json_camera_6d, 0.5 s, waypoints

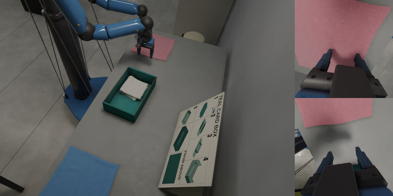R -13 -278 1250, -4 56 83, 94 29 -15, 71. L -11 -424 1452, 11 64 76, -94 -19 30, 71. Base. Camera 934, 6 -60 -80
{"right": {"position": [-0.013, -0.278, 1.250], "rotation": [0.326, -0.778, 0.537, 0.944, 0.294, -0.148], "gripper": 0.071}, "left": {"position": [-0.011, -0.424, 1.452], "rotation": [-0.334, 0.746, -0.576, -0.936, -0.191, 0.295], "gripper": 0.071}, "base": [0.000, 0.000, 0.000]}

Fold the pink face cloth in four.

{"right": {"position": [-0.005, -0.290, 1.287], "rotation": [0.326, -0.773, 0.544, 0.944, 0.295, -0.146], "gripper": 0.071}, "left": {"position": [0.013, -0.444, 1.451], "rotation": [-0.335, 0.746, -0.575, -0.940, -0.224, 0.256], "gripper": 0.071}, "base": [0.000, 0.000, 0.000]}
